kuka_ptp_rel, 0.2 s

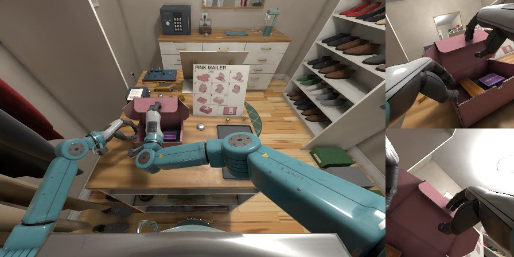R joints 65 -17 -105 67 -31 -93 106, 534 152 162, 87 0 -49, 49 -1 87, 44, tips 15 19 125, 21 77 125, 4 80 126. L joints 2 30 6 111 60 -48 1, 489 262 90, 30 -51 -80, -93 4 -38, 17, tips 15 -30 124, 21 -63 125, 4 -62 125. Torso joints 361. Base. Head 0 50. Camera 126 -1 553, 64 0 -77, 0 -100 0

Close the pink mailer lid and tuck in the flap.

R: PTP_REL {A1 -1.73, A2 0.76, A3 2.71, A4 1.61, A5 -3.05, A6 0.13, A7 -2.54}
R: GRIP(43.7)
R: SET_middle({middle_x 0.0, middle_y -1.3, middle_z -0.2})
L: PTP_REL {A1 -0.03, A2 0.02, A3 0.05, A4 0.15, A5 -0.05, A6 -0.06, A7 0.11}
L: GRIP(25.2)
L: SET_thumb({thumb_x 0.0, thumb_y -1.1, thumb_z -0.5})
